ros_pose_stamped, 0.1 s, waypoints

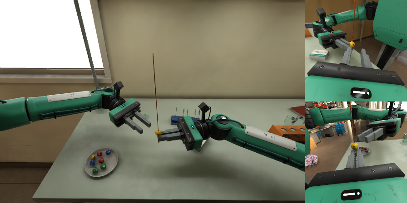R 472 -25 129, -18 98 -4, 98 18 4, 4. L 494 34 153, -67 -74 -11, -73 68 -7, 27. Base. Head 1 35. Camera 144 1 500, 82 1 -57, 1 -100 0
right_pose: {position: {x: 0.4723, y: -0.0246, z: 0.1289}, orientation: {x: -0.453, y: -0.561, z: -0.454, w: 0.523}}
right_gripper: {position: 0.0044}
left_pose: {position: {x: 0.4937, y: 0.0344, z: 0.1525}, orientation: {x: 0.278, y: -0.691, z: 0.291, w: 0.600}}
left_gripper: {position: 0.0271}
base: {forward: 0.0000, left: 0.0000, turn_left: 0.000}
head: {pan: 0.010, tilt: 0.605}

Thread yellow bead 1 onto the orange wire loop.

right_pose: {position: {x: 0.4726, y: -0.0250, z: 0.1284}, orientation: {x: -0.459, y: -0.557, z: -0.453, w: 0.523}}
right_gripper: {position: 0.0000}
left_pose: {position: {x: 0.4916, y: 0.0616, z: 0.1404}, orientation: {x: 0.206, y: -0.791, z: 0.269, w: 0.510}}
base: {forward: 0.0000, left: 0.0002, turn_left: 0.000}
head: {pan: 0.012, tilt: 0.606}
